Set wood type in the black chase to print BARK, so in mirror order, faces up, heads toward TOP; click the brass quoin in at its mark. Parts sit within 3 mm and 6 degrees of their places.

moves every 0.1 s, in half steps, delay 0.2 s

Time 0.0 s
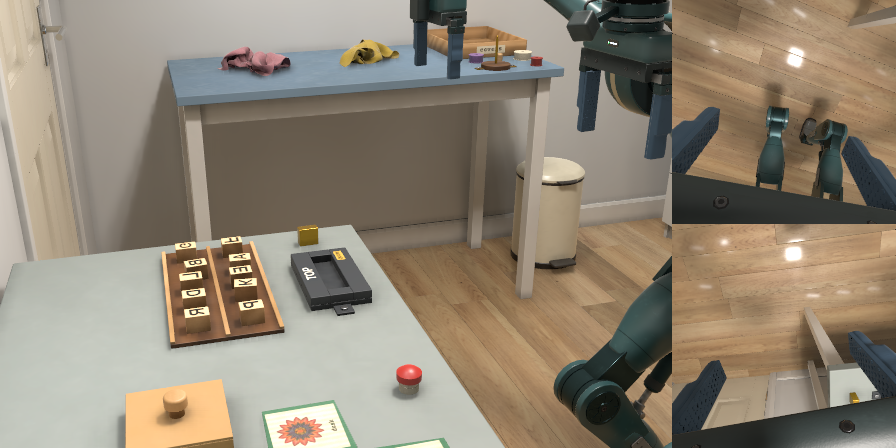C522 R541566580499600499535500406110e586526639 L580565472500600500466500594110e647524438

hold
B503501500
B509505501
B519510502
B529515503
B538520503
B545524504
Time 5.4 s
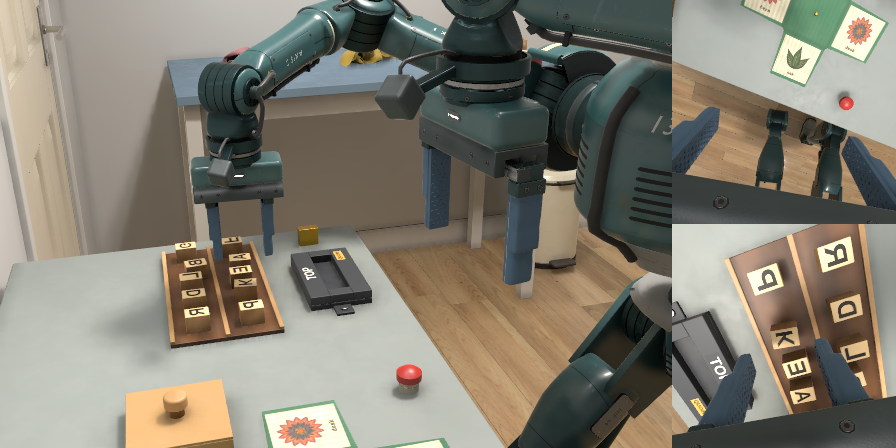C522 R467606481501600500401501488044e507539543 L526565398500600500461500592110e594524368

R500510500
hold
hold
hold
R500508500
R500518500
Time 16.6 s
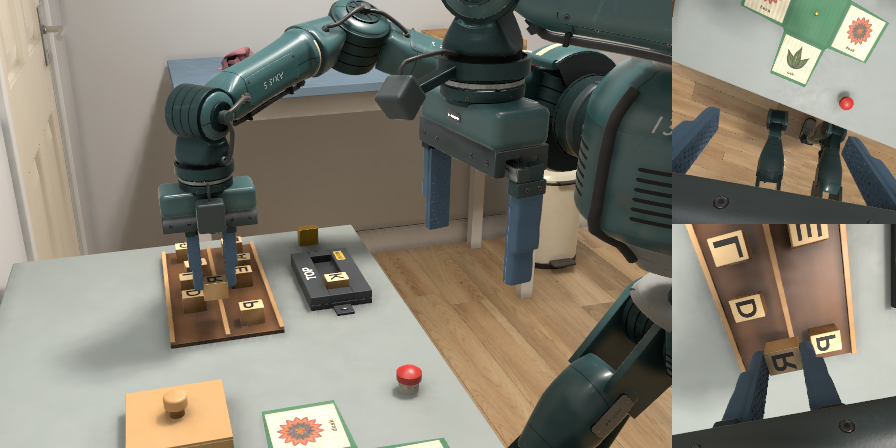C522 R463607469499600500597501524029e506539533 L526565398500600500461500592110e594524368

R588502560e526474581
R588506560
R579508555
R569508545
R548508533
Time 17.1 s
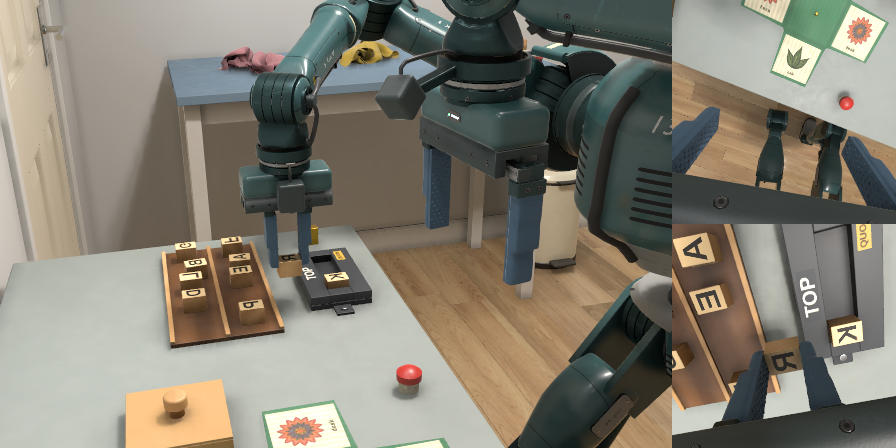C522 R486607484499600500597501524029e512534554 L526565398500600500461500592110e594524368

R530506521
R513502509
hold
hold
hold
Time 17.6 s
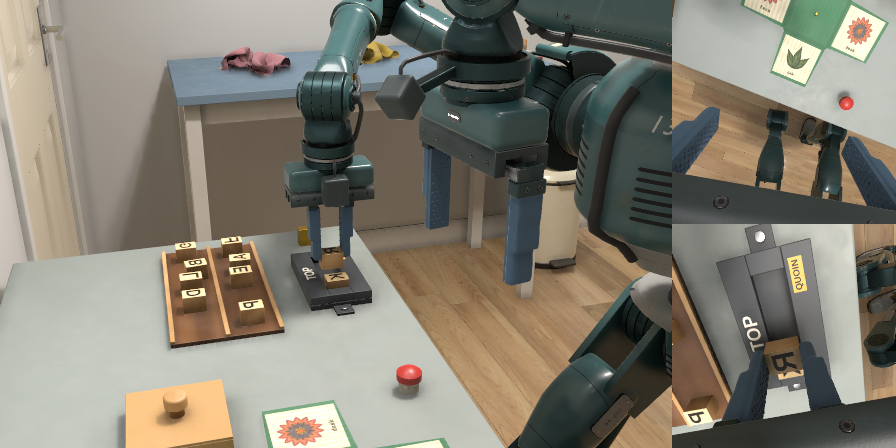C522 R495609490500600500597500524029e515534561 L526565398500600500461500592110e594524368

R500504500
R501508498
R501512498
R500512500
R500512500
R500512500
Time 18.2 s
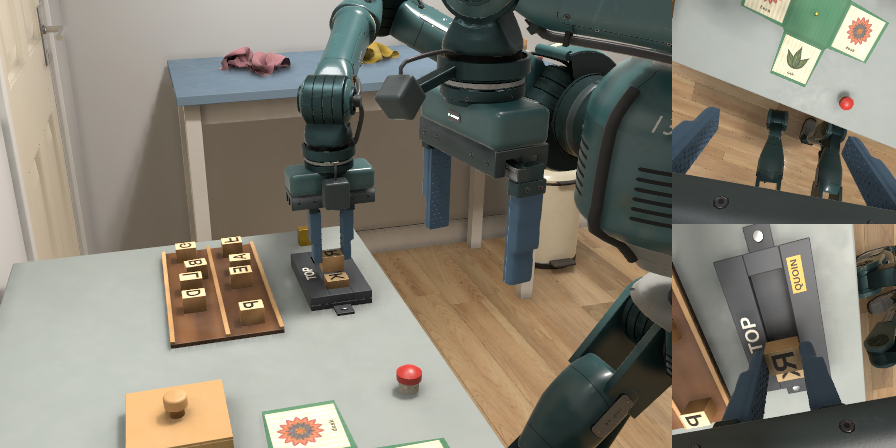C522 R495611490500600500597500524029e514535560 L526565398500600500461500592110e594524368

R500512500
R500512500
R501512498e494512499
R502512496e492518502
R499510497e493516501
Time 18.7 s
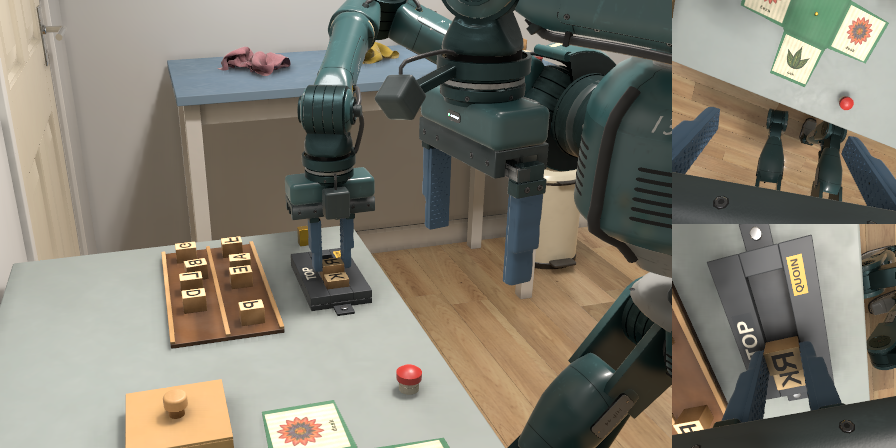C522 R495613490500600500597500524029e514536560 L526565398500600500461500592110e594524368

R499508497
R501506498
hold
hold
hold
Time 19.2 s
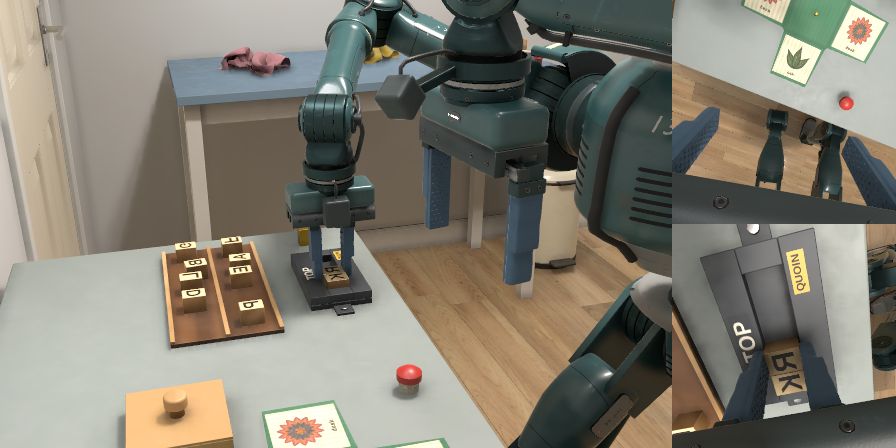C522 R496616489500600500597500524029e512539560 L526565398500600500461500592110e594524368

R500502500501500498512
hold
R500502500500500500500
hold
hold
hold
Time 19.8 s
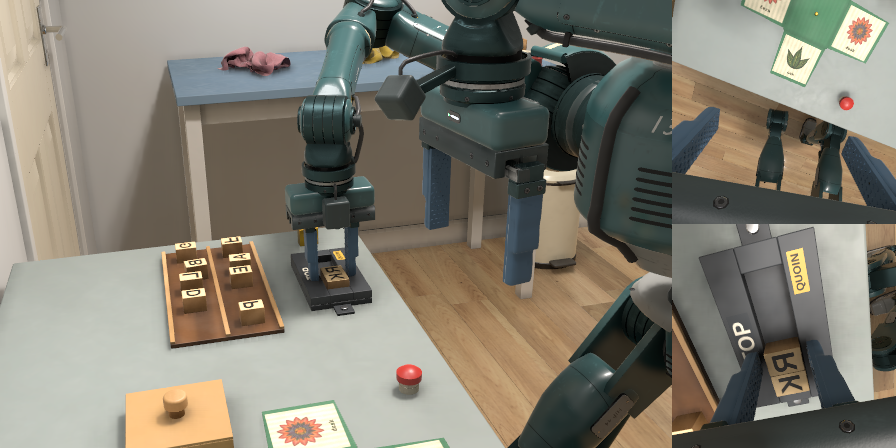C522 R496616489500600500597500524041e512539559 L526565398500600500461500592110e594524368

R500492500
R497482501
R488470505
R475464509
R454468518500502500500
R431478526500504500500
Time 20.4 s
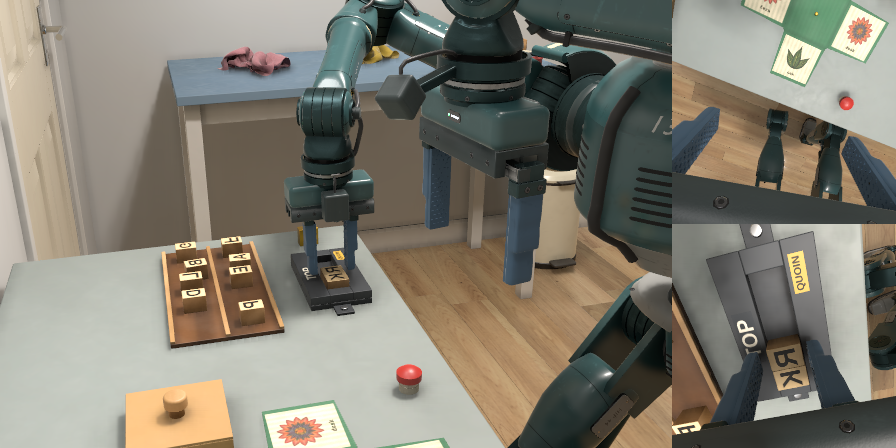C522 R494612490500600500597500524041e513538561 L526565398500600500461500592110e594524368

R410490535500504500500
R402500537500504500500
R406508535500504500500e486530497
R419510531502504501500
R442510523
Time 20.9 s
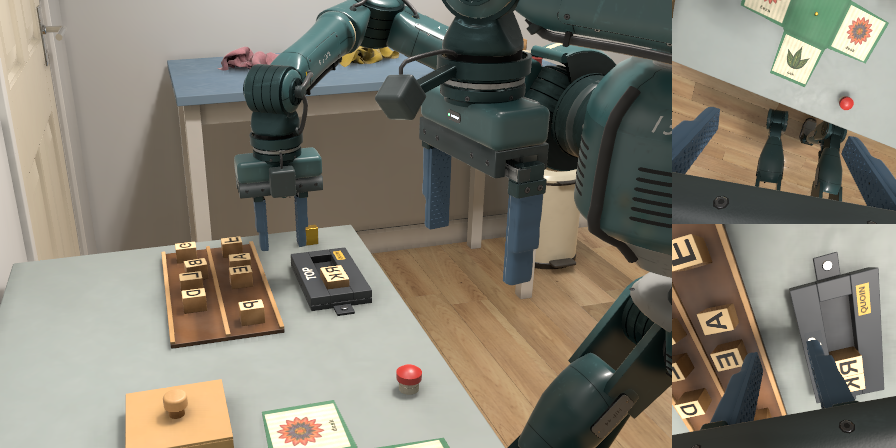C522 R473608498501600500598500521041e512542561 L526565398500600500461500592110e594524368

R463504514
R483502507
R495500502499502502500
hold
hold
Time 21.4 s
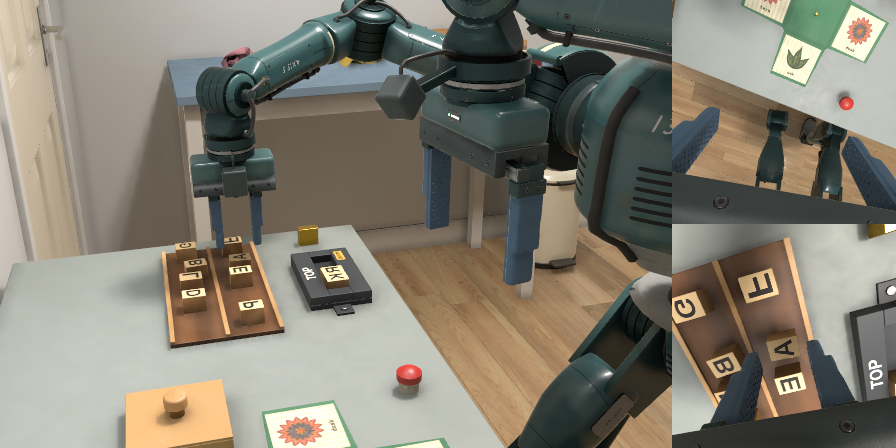C522 R462609503500600500598500520041e510545560 L526565398500600500461500592110e594524368

R500510500
R501520498
R501526498
R499526497
R500522500
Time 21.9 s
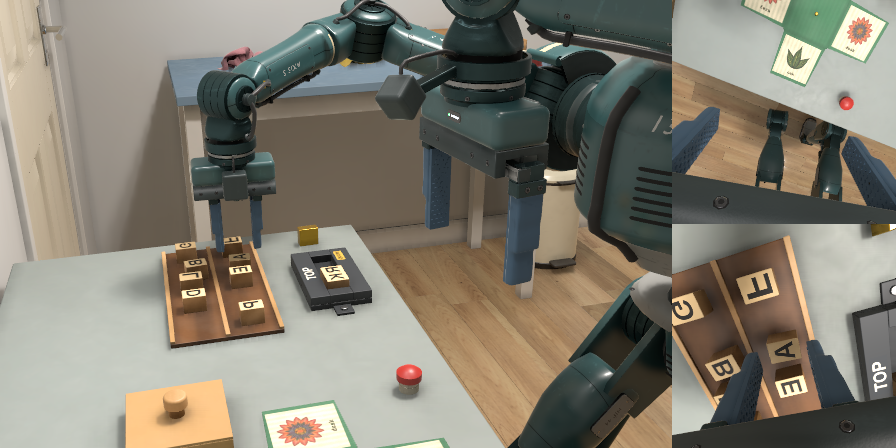C522 R462612502500600500598500519041e510546560 L526565398500600500461500592110e594524368

R500516500
hold
hold
R500500500
R500500500500502500476
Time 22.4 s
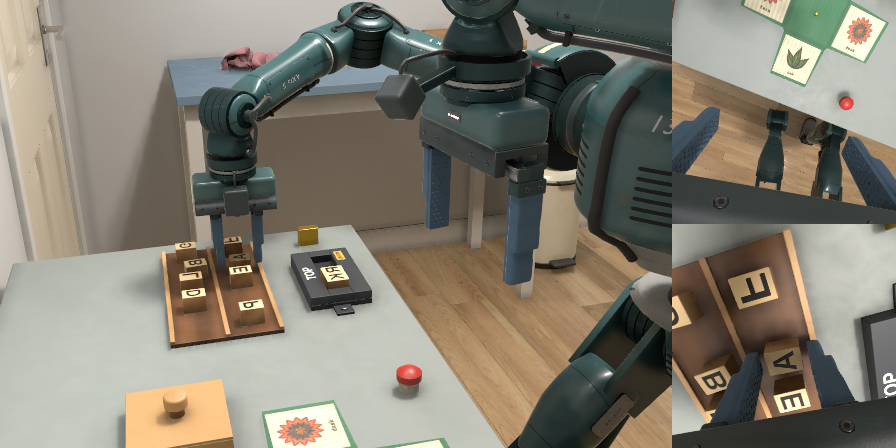C522 R462616502500600500598500519041e509547560 L526565398500600500461500592110e594524368

hold
hold
hold
hold
hold
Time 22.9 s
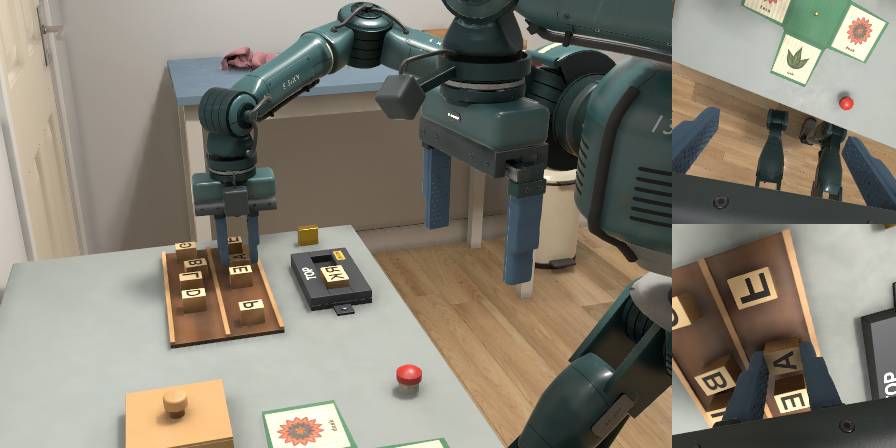C522 R462616502500600500598500518029e509547560 L526565398500600500461500592110e594524368

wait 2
R500490500
R500480500
R502468501
R507464499
R521466495500498500500
R536474492
R557486488501496498500
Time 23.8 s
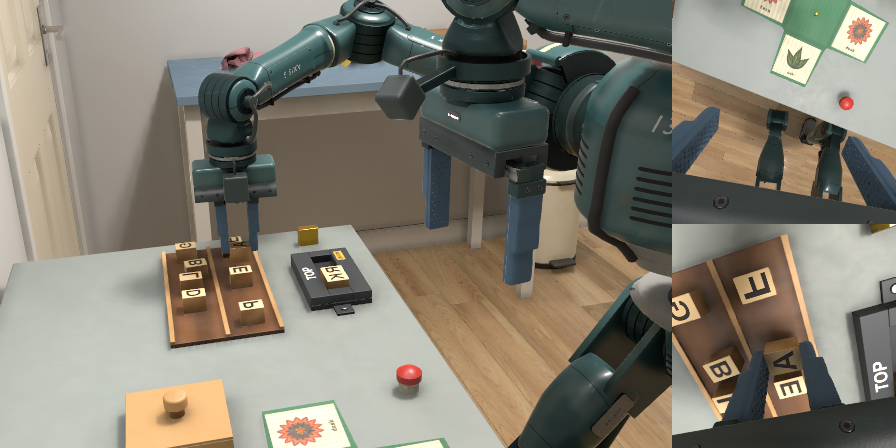C522 R463610502500600500598500518029e510544561 L526565398500600500461500592110e594524368

R574496486501496498500
R582502483500496500500
R585504483498494499500
R578506483e510490510
R567508486501496498500
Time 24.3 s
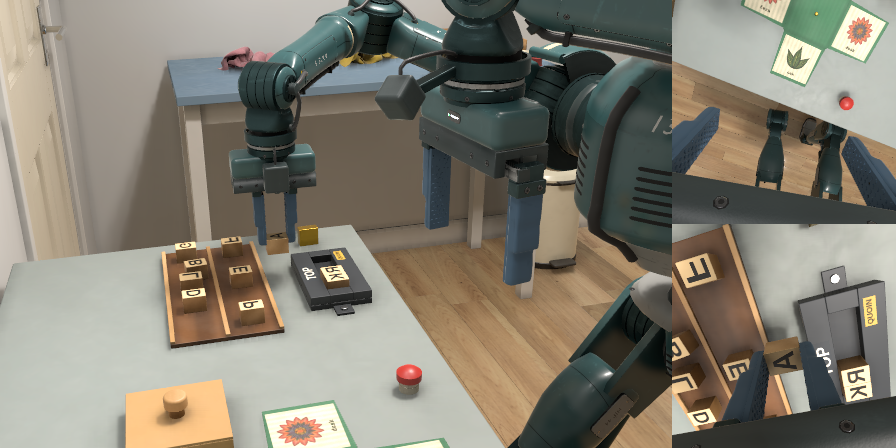C522 R481607498499600500598501521029e514543566 L526565398500600500461500592110e594524368

R549508490
R529506493
R513502498
hold
hold
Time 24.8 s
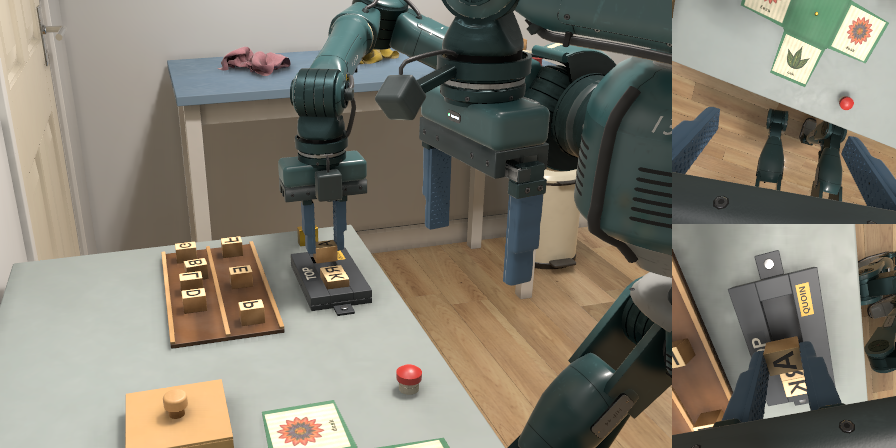C522 R494609496500600500597500524029e515541566 L526565398500600500461500592110e594524368

hold
R500502500
R500508500
R500512500
R500512500
R500512500
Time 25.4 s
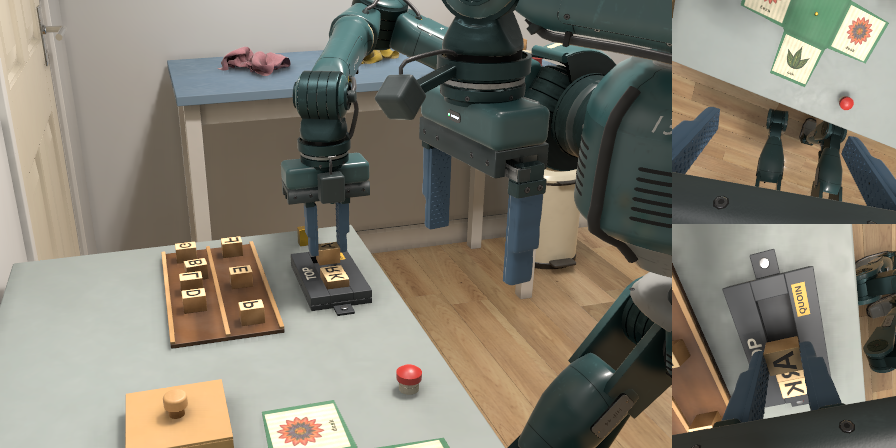C522 R494610496500600500597500524029e514542566 L526565398500600500461500592110e594524368

R500512500
R500512500
R501512498
R499512497
R499510497
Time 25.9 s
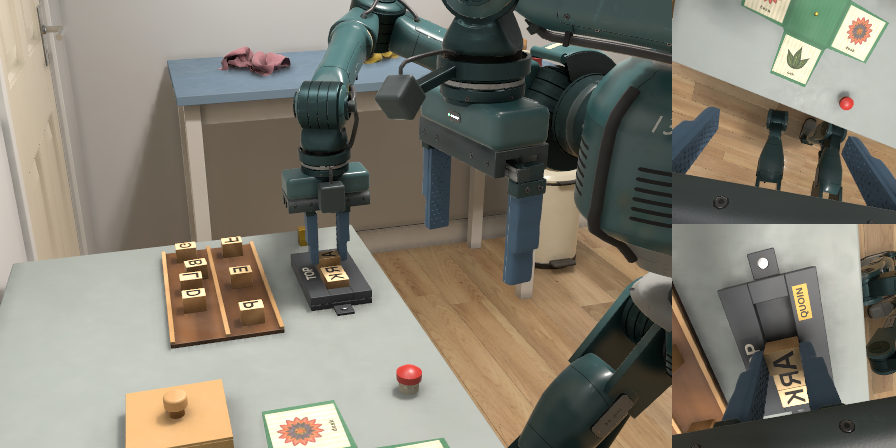C522 R494613496500600500597500524029e514543566 L526565398500600500461500592110e594524368

R501510498
R501510498
hold
hold
R500502500500498500512
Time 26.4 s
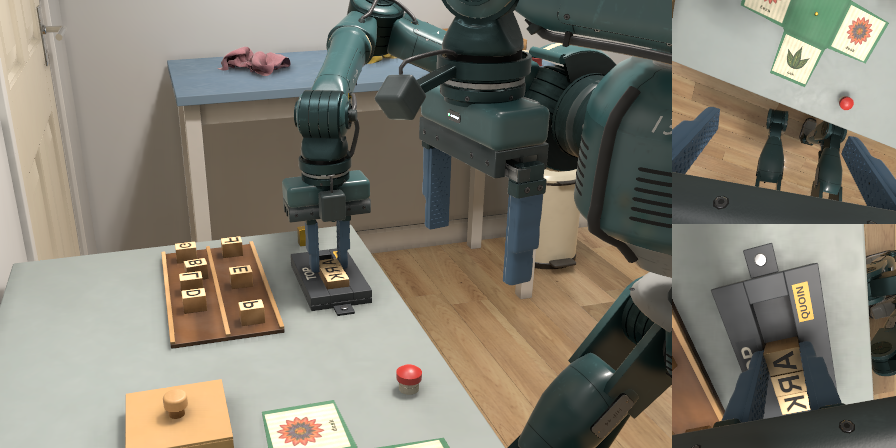C522 R494616495500600500597500524029e513543565 L526565398500600500461500592110e594524368

hold
hold
hold
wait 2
R500492500
R498482499
